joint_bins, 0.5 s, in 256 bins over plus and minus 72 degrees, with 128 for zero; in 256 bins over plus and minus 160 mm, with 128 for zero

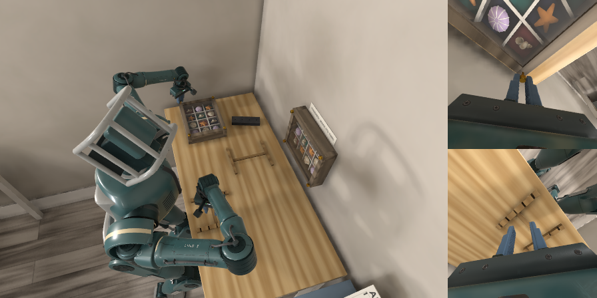R joints 106 16 -106 128 -85 72 38, 272 -20 122, 2 -1 -100, -95 31 -2, 31. L joints 81 121 -97 93 -98 78 -74, 122 695 87, -14 16 -98, -74 -67 0, 13. Torso joints 349. Base. Camera 284 -539 1180, 4 62 -78, 100 -7 0

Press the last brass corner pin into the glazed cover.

128 128 128 128 128 128 128 71 128 127 125 127 128 125 128 0 128 128 128 128
